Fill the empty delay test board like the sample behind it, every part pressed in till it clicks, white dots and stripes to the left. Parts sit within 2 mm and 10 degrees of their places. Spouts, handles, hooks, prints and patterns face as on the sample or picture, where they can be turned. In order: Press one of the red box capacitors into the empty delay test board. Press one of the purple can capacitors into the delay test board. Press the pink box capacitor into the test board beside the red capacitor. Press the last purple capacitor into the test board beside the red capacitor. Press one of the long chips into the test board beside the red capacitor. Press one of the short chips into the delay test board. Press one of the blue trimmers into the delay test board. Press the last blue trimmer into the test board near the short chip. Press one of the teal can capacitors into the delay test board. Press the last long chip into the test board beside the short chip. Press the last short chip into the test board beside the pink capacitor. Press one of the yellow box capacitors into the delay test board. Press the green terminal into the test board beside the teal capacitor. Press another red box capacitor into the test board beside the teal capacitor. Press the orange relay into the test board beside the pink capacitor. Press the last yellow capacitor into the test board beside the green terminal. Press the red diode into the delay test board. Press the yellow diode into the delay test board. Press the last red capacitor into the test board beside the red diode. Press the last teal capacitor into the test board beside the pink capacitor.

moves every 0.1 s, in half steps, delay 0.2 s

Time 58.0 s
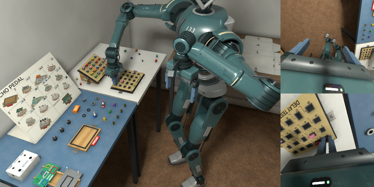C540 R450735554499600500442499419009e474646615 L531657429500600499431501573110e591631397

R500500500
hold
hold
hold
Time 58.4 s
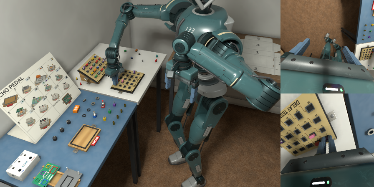C540 R450736554499600500442499419009e475646615 L531657429500600499431501573110e591632397

hold
R500500500500500500518
hold
hold
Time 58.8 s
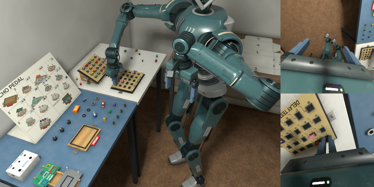C540 R450736554499600499442499419011e475646615 L531657429500600499431501573110e591632397

hold
R500484502500502500500
R500460504500506500500
R497436516500512500500
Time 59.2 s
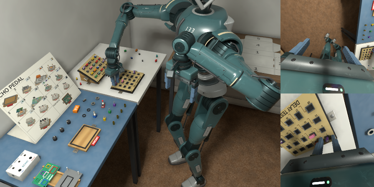C540 R450736554499600499442499419027e475646615 L531657429500600499431501573110e591632397

R495420536500516500500
R492422560500518500500
R490440583500518500500e546470569
R489464599500516500500
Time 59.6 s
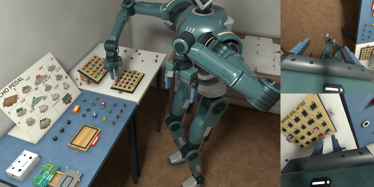C540 R450721559499600499434499425027e480639625 L531657429500600499431501573110e591632397

R488488607500516500500
R488506609502518500500
R488518607502518500500
R488528605502516500500
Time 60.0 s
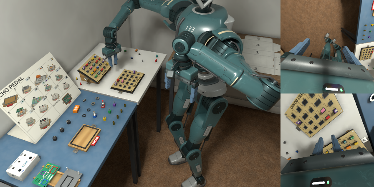C540 R447715580498600499425498434027e492638639 L531657429500600499431501573110e591631397

R488536603502516500500
R489544597502518500500
R490550589502518502500
R491552572500516502500
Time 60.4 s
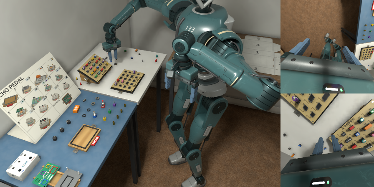C540 R445721602498600500417499444027e501640646 L531657429500600499431501573110e591631397

R493552550500514500500
R497540528502510500500
hold
R500502502
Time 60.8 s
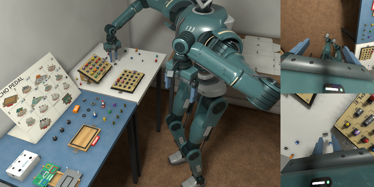C540 R443732616498600500411499454027e502643647 L531657429500600499431501573110e591631397

hold
hold
R506520499498502498500
R510536497496502498500
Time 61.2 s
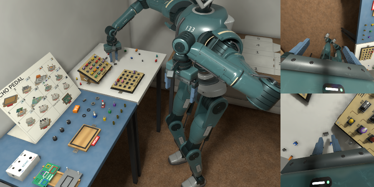C540 R443733617498600501411498455027e502643647 L531657429500600499431501573110e591631397

R508534499496502498500
R504520500
R502512498e490494495
R500508498e492494495
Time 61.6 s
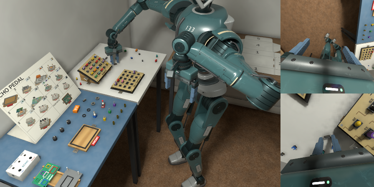C540 R445739617499600499410499456027e500644646 L531657429500600499431501573110e591631397

hold
hold
hold
hold
R500500500500500500473
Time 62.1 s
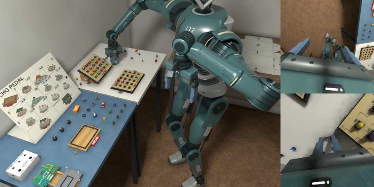C540 R445741616499600499410499456027e499644645 L531657429500600499431501573110e591631397

hold
hold
hold
R500498500500502500500
R500486498500520500500
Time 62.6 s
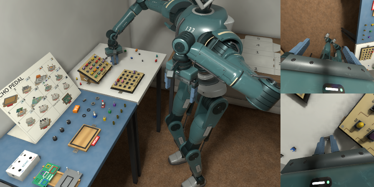C540 R445741616499600499410499456018e499644645 L531657429500600499431501573110e591631397

R503472492500542500500
R506462476500560500500
R508460461500572500500
R511466451500578500500
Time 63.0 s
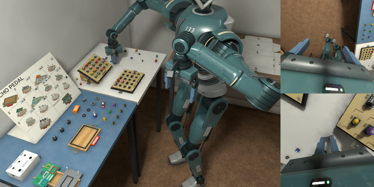C540 R446737615499600499403499476018e501643647 L531657429500600499431501573110e591631397

R511474445500578500500
R514482439500578500500
R514486439500578500500
R514492439498578500500e474494481
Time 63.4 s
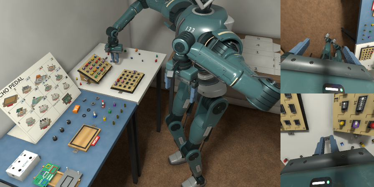C540 R448730604499600499405499531018e500642646 L531657429500600499431501573110e591631397

R514496441498578500500
R514496439500578500500
R516500441500578500500
R515502443500578500500
